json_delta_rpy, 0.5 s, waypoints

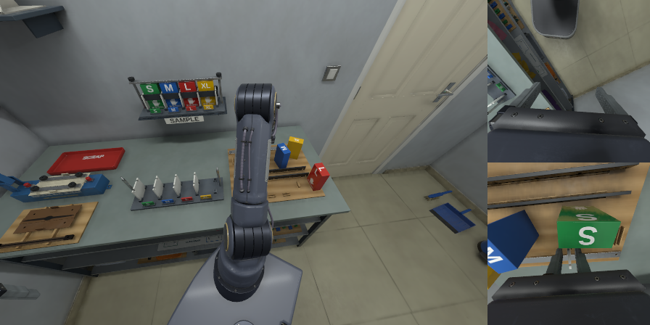R 208 -680 116, 9 -14 -99, 83 56 0, 24. L 409 175 302, 0 0 -100, 0 100 0, 110. Base. Head -63 49. Camera 7 -71 737, 29 -59 -75, -89 -45 0

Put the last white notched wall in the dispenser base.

{"right": {"position": {"x": -1.4, "y": -0.5, "z": -31.7}, "rotation": {"roll": -0.4, "pitch": -0.2, "yaw": 0.0}, "grip": 0.00}, "left": {"position": {"x": -0.1, "y": -0.3, "z": 0.0}, "rotation": {"roll": 0.0, "pitch": -0.1, "yaw": 0.0}}, "head": {"pan": 0.1, "tilt": 0.0}}
